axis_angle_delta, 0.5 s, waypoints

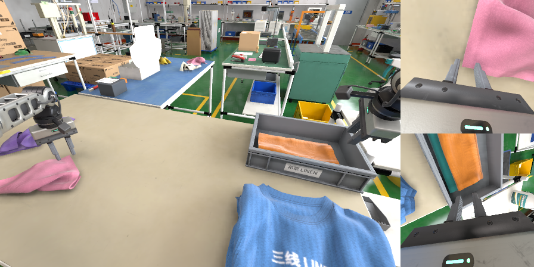R 640 -213 168, 48 1 -88, 88 0 48, 24. L 422 644 25, -4 2 -100, -91 41 5, 34. Base. Head 20 34. Camera 123 30 448, 77 28 -57, 34 -94 0

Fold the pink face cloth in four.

right position: 0.0 0.0 0.0
left position: -0.1 0.1 -1.3; rotation: 0.73 -0.64 0.22 0.1
base: 0.0 0.0 0.0
